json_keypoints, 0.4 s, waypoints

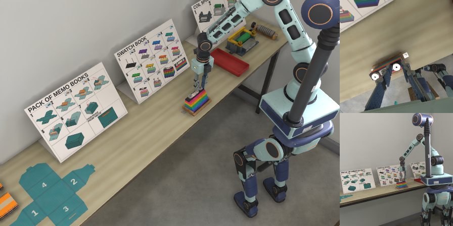R 376 324 102, 0 1 -100, 16 -99 -1, 34. Base. Camera -642 998 1292, 59 -29 -76, -45 -89 -1
{"arm": {"points": [375.3, 322.8, 222.0, 371.4, 350.3, 102.3, 379.8, 297.3, 101.8]}, "base": [0.0, 0.0, 0.000]}

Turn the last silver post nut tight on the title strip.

{"arm": {"points": [374.6, 322.0, 221.3, 365.9, 348.8, 101.5, 384.4, 297.7, 101.0]}, "base": [0.0, 0.1, 0.000]}
